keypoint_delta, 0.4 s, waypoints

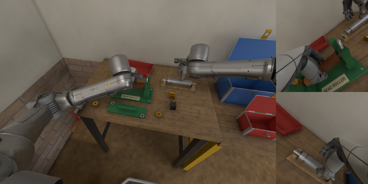R 264 487 582, 0 100 -1, 16 1 99, 47, tips 13 19 134, 25 82 136, 7 82 136, -11 83 132. L -32 497 507, 0 100 0, -23 0 -97, 28, tips 15 -28 134, 25 -72 135, 7 -72 136, -12 -72 132. Base. Head 9 47. Camera 571, 0 74 67, 100 0 0

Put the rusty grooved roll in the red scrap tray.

R500499498499500496501500505t500499500m500500500 L499375509503499515497499486t505459483i497523492m499512495r500508497 B500500500
